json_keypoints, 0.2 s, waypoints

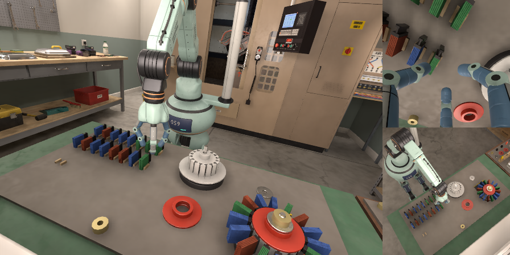R 490 83 893, -1 1 -100, -1 100 1, 45, tips 0 -35 147, 25 14 147, -25 14 147. Base. Camera 971 350 1208, -88 -26 -40, -33 94 11
{"arm": {"points": [490.3, 82.7, 1013.3, 489.8, 50.8, 893.1, 489.3, 116.0, 893.5], "thumb": [0.0, -34.7, 146.5], "index": [24.8, 14.3, 146.9], "middle": [-24.7, 14.4, 146.9]}, "base": [0.0, 0.0, 0.000]}

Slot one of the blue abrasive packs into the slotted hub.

{"arm": {"points": [503.2, 28.6, 1004.9, 502.7, 5.8, 884.9, 502.5, 51.7, 884.9], "thumb": [0.0, -24.5, 146.6], "index": [21.4, 12.0, 146.7], "middle": [-21.4, 12.1, 146.7]}, "base": [-0.4, -0.1, 0.000]}
